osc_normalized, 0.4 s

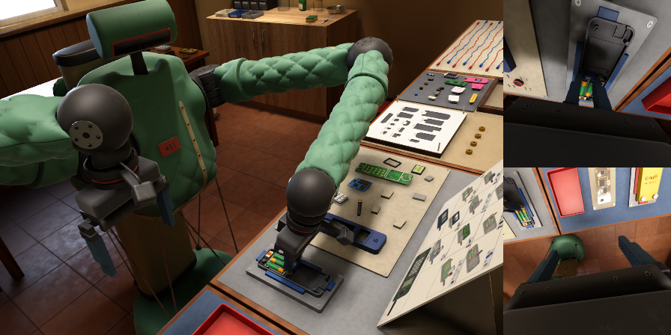R 529 -438 260, 0 0 -100, 0 -100 0, 110. L 636 -179 31, -24 1 -97, -5 -100 0, 21. Camera 954 -671 659, -53 65 -54, 81 57 -11

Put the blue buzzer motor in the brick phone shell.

[0.000, 0.000, 0.000, 0.000, 0.000, 0.000, -1.00, 0.002, -0.002, -0.002, 0.000, 0.000, 0.000, 0.34]
